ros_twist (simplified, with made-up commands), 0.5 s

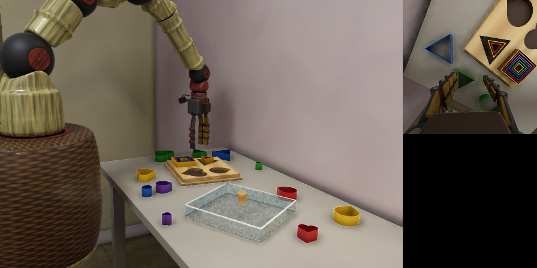R 675 228 73, 0 0 -100, -87 -49 1, 71. Base. Camera -90 -1054 446, 51 83 -22, 86 -52 2

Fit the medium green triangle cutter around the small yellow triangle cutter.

twist: {linear: {x: 0.008, y: 0.029, z: -0.017}, angular: {x: 0.00, y: 0.00, z: -0.10}}
gripper: {position: 0.071}
cmd_vel: {linear: {x: 0.000, y: 0.000}, angular: {z: 0.000}}
